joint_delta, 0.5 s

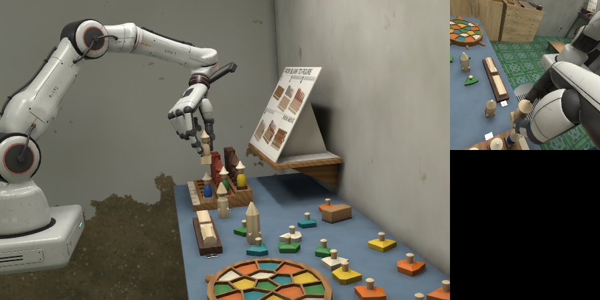R joints -36 35 72 -72 140 122, 545 221 193, 18 -19 -97, -71 -70 0, 9, tips 22 45 176, 22 88 178, 10 64 89, -15 61 79, -31 60 72. Torso joints 461. Base. Camera 436 -1289 433, 11 98 -17, 99 -12 -8

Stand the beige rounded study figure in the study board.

R434586455561410564491t501512497i502488496m500500500r500500500l501500500
